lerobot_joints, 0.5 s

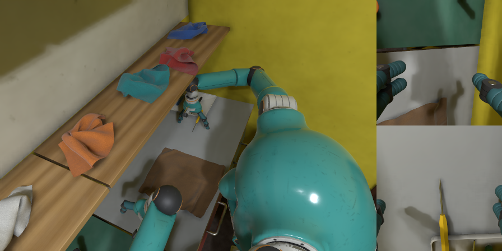R joints 22 77 -3 117 78 -97 44, 373 -411 869, 1 0 -100, 98 -19 1, 126, tips 0 -74 146, 12 74 147, -12 74 147. L joints 78 55 -57 139 -131 102 80, 437 123 951, 57 0 -82, 80 -20 56, 79, tips 0 49 145, 12 -47 147, -12 -48 147. Torso joints 451. Base. Camera 155 351 1659, 22 -67 -71, -97 -24 -7
{"right_j1.pos": 21.8, "right_j2.pos": 76.8, "right_j3.pos": -3.3, "right_j4.pos": 116.7, "right_j5.pos": 78.3, "right_j6.pos": -97.2, "right_j7.pos": 44.3, "right_grip.pos": 100, "right_thumb_x.pos": 0.0, "right_thumb_y.pos": -74.4, "right_thumb_z.pos": 145.6, "right_index_x.pos": 11.5, "right_index_y.pos": 73.5, "right_index_z.pos": 146.7, "right_middle_x.pos": -11.5, "right_middle_y.pos": 73.8, "right_middle_z.pos": 146.6, "left_j1.pos": 78.4, "left_j2.pos": 55.0, "left_j3.pos": -57.1, "left_j4.pos": 138.9, "left_j5.pos": -131.1, "left_j6.pos": 102.2, "left_j7.pos": 79.9, "left_grip.pos": 63, "left_thumb_x.pos": 0.0, "left_thumb_y.pos": 48.7, "left_thumb_z.pos": 145.3, "left_index_x.pos": 11.5, "left_index_y.pos": -47.2, "left_index_z.pos": 146.9, "left_middle_x.pos": -11.5, "left_middle_y.pos": -47.6, "left_middle_z.pos": 147.0, "t1.pos": 451.2, "forward.pos": 0.0, "left.pos": 0.0, "turn_left.pos": 0.0}

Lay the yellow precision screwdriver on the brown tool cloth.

{"right_j1.pos": 17.5, "right_j2.pos": 78.4, "right_j3.pos": 0.0, "right_j4.pos": 114.0, "right_j5.pos": 78.9, "right_j6.pos": -95.2, "right_j7.pos": 39.0, "right_grip.pos": 73, "right_thumb_x.pos": 0.0, "right_thumb_y.pos": -56.6, "right_thumb_z.pos": 145.9, "right_index_x.pos": 11.5, "right_index_y.pos": 51.1, "right_index_z.pos": 147.0, "right_middle_x.pos": -11.5, "right_middle_y.pos": 51.0, "right_middle_z.pos": 146.9, "left_j1.pos": 78.4, "left_j2.pos": 54.9, "left_j3.pos": -57.1, "left_j4.pos": 138.9, "left_j5.pos": -131.1, "left_j6.pos": 102.2, "left_j7.pos": 79.9, "left_grip.pos": 63, "left_thumb_x.pos": 0.0, "left_thumb_y.pos": 48.8, "left_thumb_z.pos": 145.3, "left_index_x.pos": 11.5, "left_index_y.pos": -47.5, "left_index_z.pos": 146.9, "left_middle_x.pos": -11.5, "left_middle_y.pos": -47.9, "left_middle_z.pos": 146.9, "t1.pos": 451.2, "forward.pos": 0.0, "left.pos": 0.0, "turn_left.pos": 0.0}
